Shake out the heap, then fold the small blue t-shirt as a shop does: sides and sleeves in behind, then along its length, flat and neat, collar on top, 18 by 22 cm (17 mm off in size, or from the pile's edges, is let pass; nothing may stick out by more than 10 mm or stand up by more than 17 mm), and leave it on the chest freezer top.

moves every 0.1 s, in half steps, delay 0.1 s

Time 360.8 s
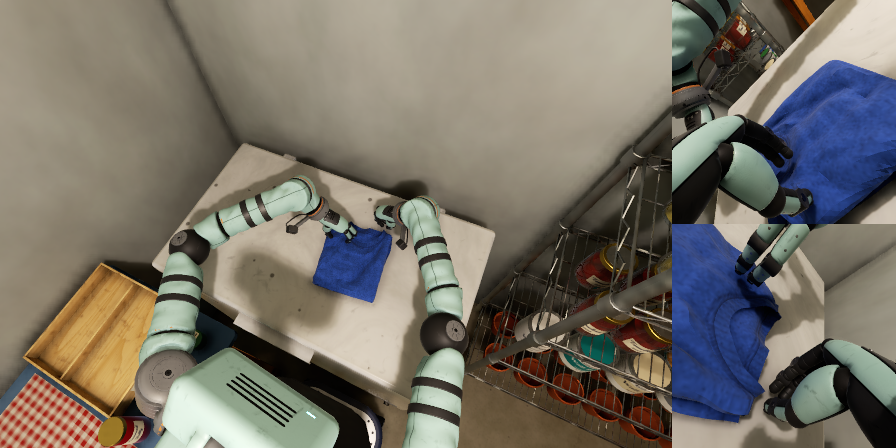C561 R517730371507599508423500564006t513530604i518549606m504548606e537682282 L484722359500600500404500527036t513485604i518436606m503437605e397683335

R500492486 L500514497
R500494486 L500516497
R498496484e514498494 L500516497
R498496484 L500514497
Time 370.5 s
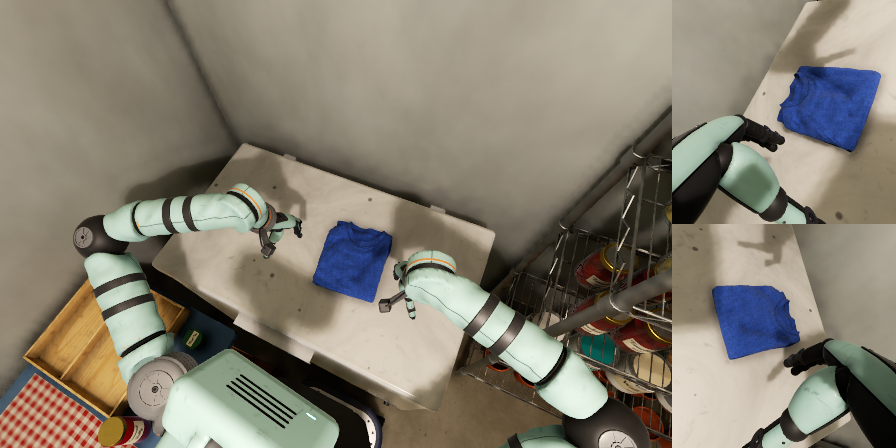C561 R521685305506595469483531594081t513489603i518589604m503589605e575639243 L454685338478595478434469431081t513510603i517413605m503411606e374644324

hold
hold
hold
hold
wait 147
done
